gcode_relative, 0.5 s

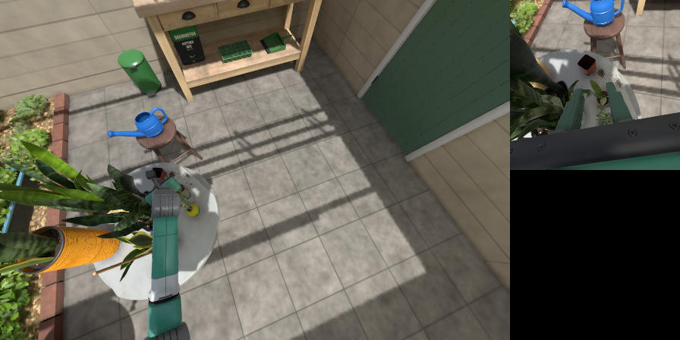R 438 392 857, 51 53 -68, 72 -70 0, 33. Camera 256 3 1524, 36 2 -93, 5 -100 0

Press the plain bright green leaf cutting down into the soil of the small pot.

G91 G1 X-23.8 Y20.6 Z0.6 A2.9 B-3.3 C6.6 S13.2
